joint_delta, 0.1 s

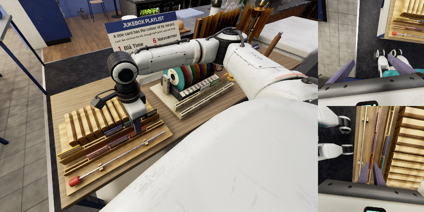R joints 83 44 -87 117 85 -90 -8, 391 -161 867, 0 0 -100, 99 -15 0, 18. L joints 124 73 -87 133 -57 108 -107, 270 280 1062, 0 0 -100, 12 -99 0, 128. Torso joints 330. Base. Head -41 49. Camera 129 -51 1297, 50 -43 -75, -65 -76 0

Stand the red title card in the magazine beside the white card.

R481498487498473514506500 B500500500 E500499
